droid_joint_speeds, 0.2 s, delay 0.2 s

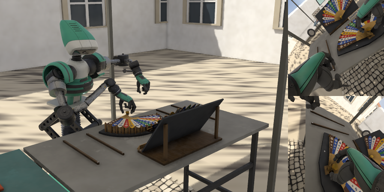R joints 50 34 -44 125 37 -90 34, 469 -50 76, 1 1 -100, 90 43 1, 39, tips 15 20 124, 24 74 125, 6 74 125, -10 39 63, -21 38 57. L joints 91 79 -78 132 72 -62 33, 456 202 120, 0 0 -100, -91 41 0, 17, tips 17 -24 107, 17 -69 108, 7 -43 74, -10 -40 66, -21 -39 60. Torso joints 205. Base. Camera 1425 -1797 757, -41 87 -28, 90 43 -1

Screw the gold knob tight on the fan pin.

[0.13, -0.03, 0.09, 0.03, 0.15, -0.16, -0.01, 0.59, 0.000, 0.000, 0.000, 0.000, 0.000, 0.000, 0.000, 0.000, 0.000, 0.000, 0.002, 0.005, 0.000, 0.000, 0.000, 0.00, 0.00, 0.00, 0.00, 0.00, 0.00, 0.00, 0.82, 0.000, 0.000, 0.000, 0.000, 0.000, 0.000, 0.000, 0.000, 0.000, 0.000, 0.000, 0.000, 0.000, 0.000, 0.000, 0.000, 0.000, 0.000, 0.00]
